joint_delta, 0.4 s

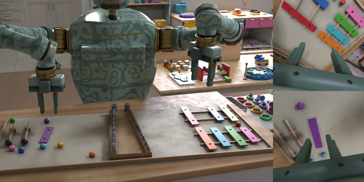R joints 124 41 -107 96 -107 104 -158, 544 -218 957, 0 1 -100, 5 100 1, 36. L joints 121 49 -85 87 156 -139 36, 542 300 1057, -1 -1 -100, 85 52 -2, 64. Torso joints 220. Base. Camera 1718 7 1456, -94 6 -35, 6 100 0

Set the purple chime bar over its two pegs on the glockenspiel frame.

R449500503466478471490500 L420524558467434489159482 B500500500
